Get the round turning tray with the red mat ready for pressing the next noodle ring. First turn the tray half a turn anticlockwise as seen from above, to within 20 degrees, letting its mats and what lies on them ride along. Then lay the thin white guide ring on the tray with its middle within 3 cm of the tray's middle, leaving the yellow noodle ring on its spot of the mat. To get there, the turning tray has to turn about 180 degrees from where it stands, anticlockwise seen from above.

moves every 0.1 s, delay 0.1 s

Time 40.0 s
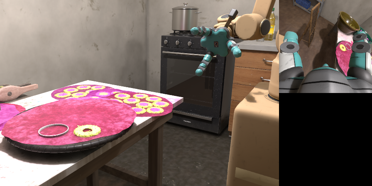C516 R554527453451532419415505553133t500420620i570540620m430540620e605428460

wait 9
R499500500
R495500499500502499500t500504500i497498500m503498500
R489501498499505497500t500507500i494496500m506496500
R481502497499508495500t500510500i491495500m509495500
R474504496499511493500t500511499i491495499m509495499
R469505495499513492500t500511499i491495499m509495499
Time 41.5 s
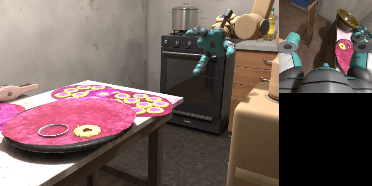C516 R547528452446534423420511560123t500428620i562536620m438536620e604427458

R466505495499514491500t500511499i491495499m509495499
R465506495499515491500t500511500i491495500m509495500
R466507495499516491500t500511500i490494500m510494500
R466507495499516492500t500512500i489494500m511494500
R466508495499515492500t500512500i490494500m510494500
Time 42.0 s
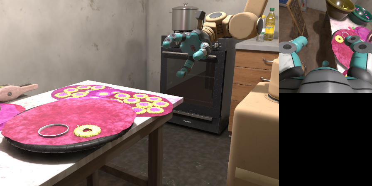C516 R528531450434543438442524578093t500444619i549528620m451528620e601427454

R465508495498515491500t500503500i496498500m504498500
R465508495498515491500t500511498i486492497m514492497
R466509495499515491500t500501500i498499500m502499500
R466509495499515491500t500502500i498499500m502499500
R466509495499515491500
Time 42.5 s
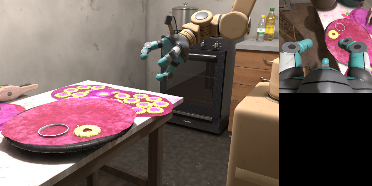C516 R511536447428552453467534588067t500456619i538522619m462522619e596428451

R466509495499515491500i501500500m499500500
R466509495499515491500
R465510495499515491500
R465510495499515491500
R466510495499515491500
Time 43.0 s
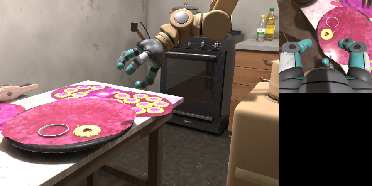C516 R492541445428564472499540592071t500454619i539523619m461523619e588430447

R466511495499515491500
R466511495499515491500
R466511495499515491500
R466511495499515491500
R466511495499515491500
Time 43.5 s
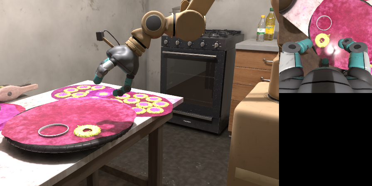C516 R473548443435575490532539586071t500454619i539523619m461523619e576435444

R466511495499515491500
R466512495499515491500
R466512495499514492500
R466512495499514492500
R467512495498514491500
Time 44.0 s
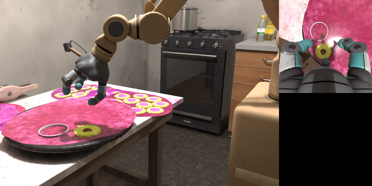C516 R454554440448585504561533572071t500454619i539523619m461523619e561444440

R470511495498513492500
R474510496499512493500
R480507497500509495500
R486505498500506497500
R494502499
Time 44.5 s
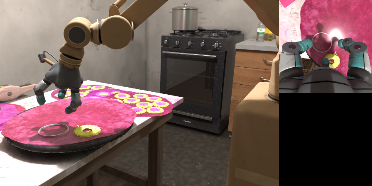C516 R437561438464592513581524554071t500454619i539523619m461523619e547458437

hold
R500500500500500500500
R500500500
R499500500
R493504500
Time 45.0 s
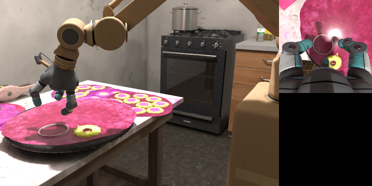C516 R436561438465593513582524552071t500454619i539523619m461523619e547459436

R485509500
R479518500
R478524500
R483525499
R490522499
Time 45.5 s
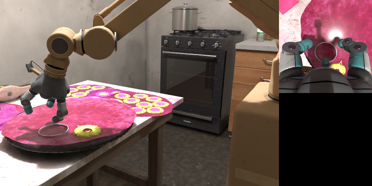C516 R428569438465593513582524553071t500454619i539523619m461523619e540469436

R496516500
R499511501
R500505500
R500503500
R500502501500500500500
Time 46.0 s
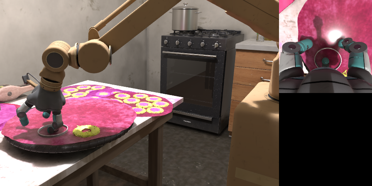C516 R425576438465593513582524552068t500454619i539523619m464521618e536476436

Rm495503502
R501501500
R506501499500499500500m494504502
R512501497500498500500m493504502
R521501497501496500500m492504502
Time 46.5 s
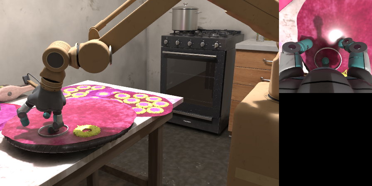C516 R426577438466593512582523553068t500454619i539523619m464521618e536475436

R528501498501495499500m492505502
R534501502501495499500
R537502506500495499500m492505502
R538502512500496499500m492505502
R536502518501498499500m491505502
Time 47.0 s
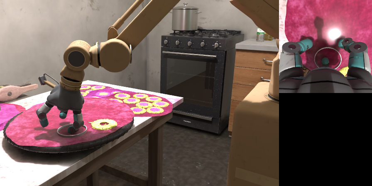C516 R442576438466594510578522559069t500454619i539523619m462522618e543464437

R533502523501499499500
R530502527m491505502
R526502532m490506502
R521502534501501500500
R515502537501502500500
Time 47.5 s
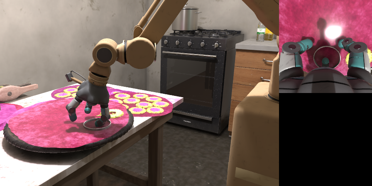C516 R459576451467594509576521561070t500454619i539523619m462522618e549456443

R511502539501503500500
R506502541501503500500m489506502
R500502541501502500500
R494502540502502501500
R489502540m489506502
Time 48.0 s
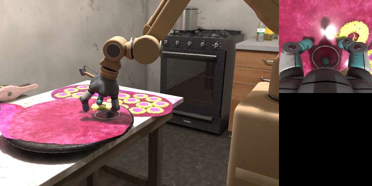C516 R464576474469594512579519558070t500454619i539523619m461522619e551456454

R484502538
R479502535
R474502531502499502500
R470503528502498502500
R470503522502497502500
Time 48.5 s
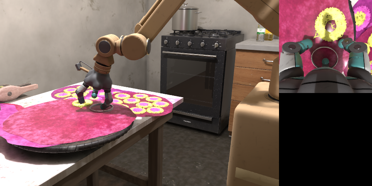C516 R455576491468594513580519558071t500454619i539523619m460523619e548461461

R473503516502497503500m491505502
R478503510502498503500
R483503507502498502500m492505502
R490503504
Rm493504502
